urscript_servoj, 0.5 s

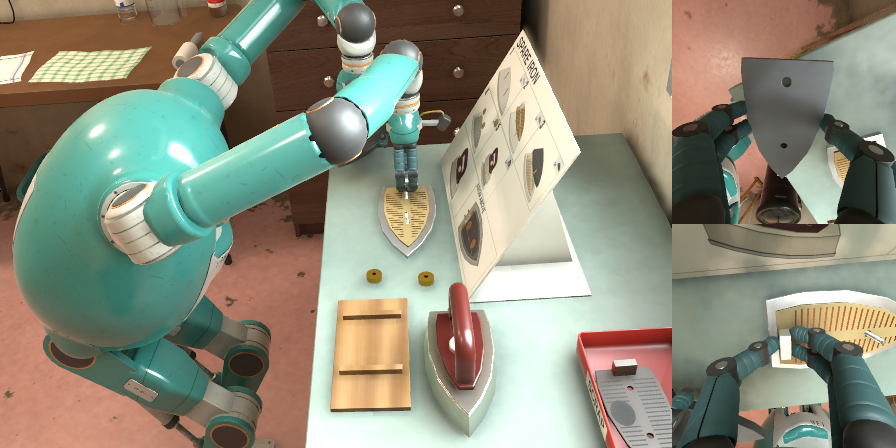R joints 145 33 -93 82 -65 86 -14, 493 53 31, 0 -7 -100, 0 -100 7, 11, tips 0 -13 145, 12 15 146, -12 15 146. L joints 143 82 -90 124 -63 87 45, 407 181 57, -3 -3 -100, 90 -43 -1, 74, tips 0 47 145, 12 -45 147, -12 -42 147. Torso joints 320. Base. Camera 495 -1163 830, -10 80 -59, 99 5 -9
servoj([2.5268, 0.5754, -1.6316, 1.4372, -1.1272, 1.4987, -0.2470]) # right
rq_move(233) # right
set_thumb([0.000, -0.013, 0.145]) # right
set_index([0.012, 0.015, 0.146]) # right
set_middle([-0.012, 0.015, 0.146]) # right
servoj([2.5017, 1.4326, -1.5635, 2.1708, -1.0983, 1.5152, 0.7888]) # left
rq_move(106) # left
set_thumb([0.000, 0.047, 0.145]) # left
set_index([0.012, -0.045, 0.147]) # left
set_middle([-0.012, -0.042, 0.147]) # left
set_torso([0.320])
set_base([0.000, 0.000, 0.0000])

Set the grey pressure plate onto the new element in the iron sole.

servoj([2.5495, 0.6269, -1.6057, 1.4730, -1.1144, 1.5307, -0.2863]) # right
rq_move(213) # right
set_thumb([0.000, -0.020, 0.145]) # right
set_index([0.012, 0.020, 0.147]) # right
set_middle([-0.012, 0.020, 0.146]) # right
servoj([2.5058, 1.4320, -1.5605, 2.1684, -1.0929, 1.5192, 0.7892]) # left
rq_move(136) # left
set_thumb([0.000, 0.006, 0.135]) # left
set_index([0.012, -0.011, 0.140]) # left
set_middle([-0.012, -0.011, 0.140]) # left
